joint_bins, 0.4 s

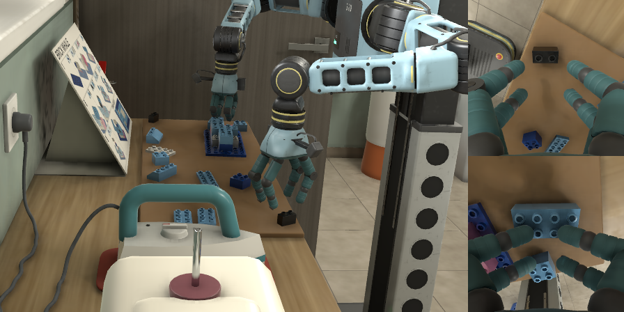R joints 94 53 -113 123 -100 72 -2, 375 -174 27, 0 -1 -100, -28 -96 1, 21, tips 19 -18 109, 19 18 109, -19 18 109, -19 -18 109. L joints 99 102 -110 121 -98 81 46, 334 434 57, 0 0 -100, 90 44 0, 44, tips 19 30 131, 19 -30 131, -19 -30 131, -19 30 131. Torso joints 657. Base. Camera 583 1559 506, -13 -94 -31, -99 12 6

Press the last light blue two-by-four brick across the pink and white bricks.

127 128 128 127 127 127 128 34 128 132 127 128 124 128 128 124 128 128 132 128 128 128 128 128 128 128 128 100 128 128 128 128 128 128 128 128 128 128 128 128 128 128 128 128
